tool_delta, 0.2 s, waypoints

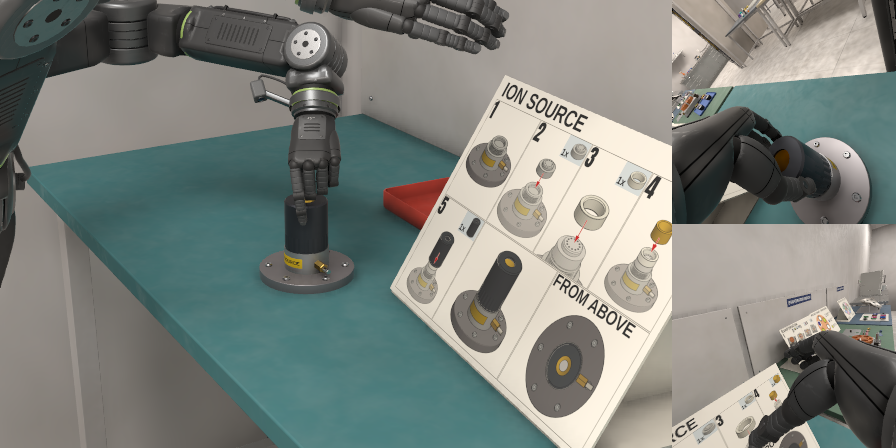R 106 187 968, 67 58 46, 68 -24 -70, 81, tips 13 -10 103, 18 89 104, 3 90 105, -11 90 102, -24 88 86. L -41 482 1284, 1 100 -1, 4 0 100, 31, tips 20 -10 104, 13 -70 105, 5 -37 53, -9 -36 47, -18 -36 43. Base. Camera 575, 0 37 93, 100 0 0

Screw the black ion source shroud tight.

R500500501 L500500500500500497486t483470492i504532492m500500500r500500500l500500500 B500500500
